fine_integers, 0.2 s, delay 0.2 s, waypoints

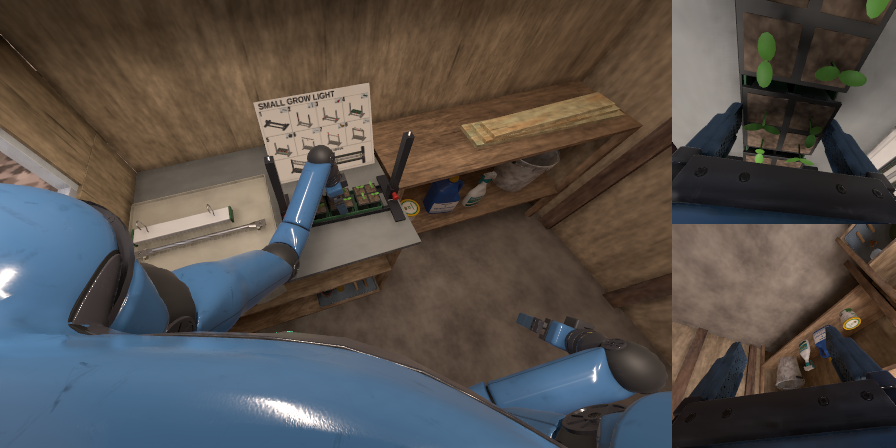R 332 -452 120, 42 -7 -91, 17 98 0, 94. L 621 153 56, 13 -23 -96, 87 50 0, 94. Base. Camera 95 18 792, 49 14 -86, 27 -96 0
33218,-45220,11968,2369,26938,-534,9400,62064,15274,5580,14563,25126,-1959,9400,0,0,0

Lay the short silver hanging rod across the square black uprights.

33300,-45179,12017,2332,27073,-565,9400,61810,15761,7587,14417,25170,-1886,9400,1,-4,0
